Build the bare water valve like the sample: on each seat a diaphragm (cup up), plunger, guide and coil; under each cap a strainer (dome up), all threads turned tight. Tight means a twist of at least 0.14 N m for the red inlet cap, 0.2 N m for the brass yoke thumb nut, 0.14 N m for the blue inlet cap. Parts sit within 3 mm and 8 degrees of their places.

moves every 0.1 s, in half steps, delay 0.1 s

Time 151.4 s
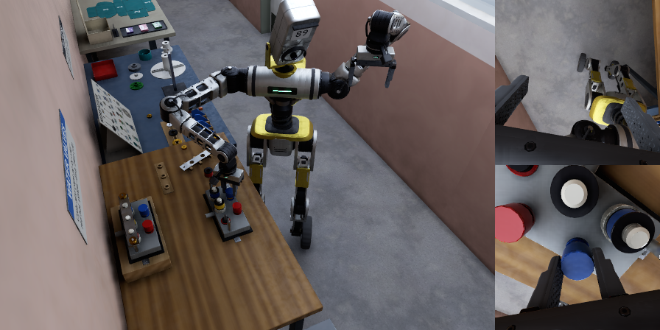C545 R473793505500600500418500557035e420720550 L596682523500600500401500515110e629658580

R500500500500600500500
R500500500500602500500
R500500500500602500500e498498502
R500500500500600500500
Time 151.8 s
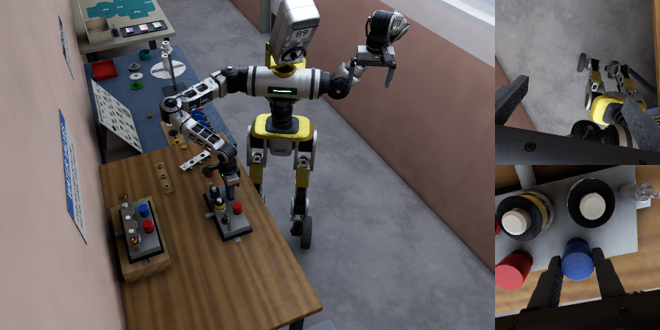C545 R473793505500600500491500600035e420721550 L596682523500600500401500515110e629658580

R500500500500600500500
R500500500500600500500
R500500500500600500500
R500500500500602500500e498496502
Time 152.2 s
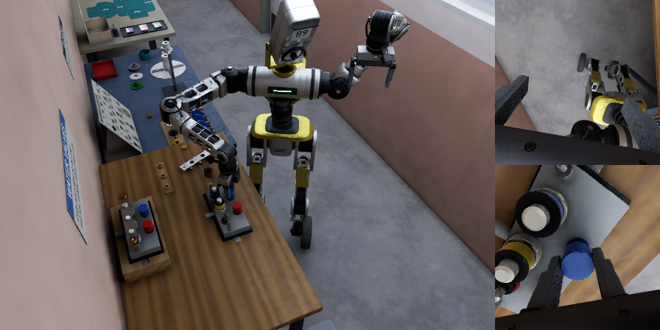C545 R473793505500600500555500584035e420722550 L596682523500600500401500515110e629658580

R500500500500602500500
R500500500500600500500
R500500500500600500500
R500500500500602500500
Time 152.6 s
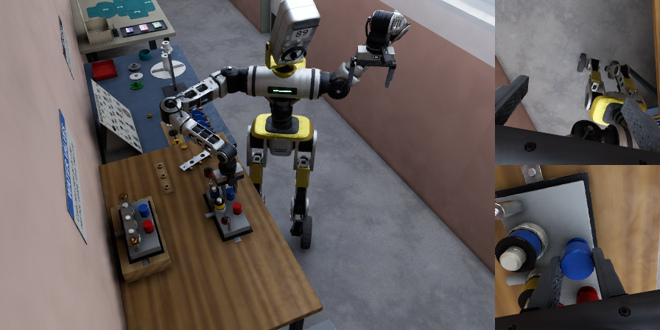C545 R473793505500600500598500522035e420722550 L596682523500600500401500515110e629658580

R500500500500602500500
R500500500500600500500
R500500500500600500500e500500500
R500500500500600500500
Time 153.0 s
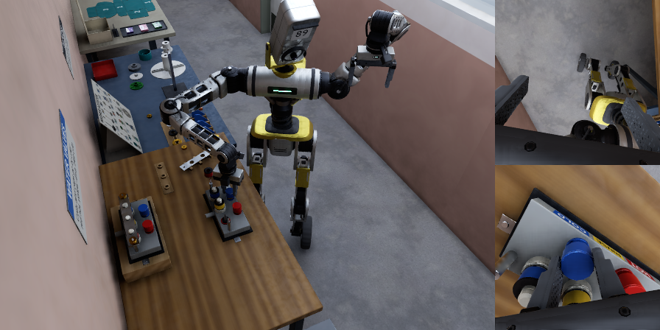C545 R473793505500600500585500447035e419723550 L596682523500600500401500515110e629658580

R500500500500600500500
R500500500500602500500
R500500500500594500500e500500500
R500500500500558500500
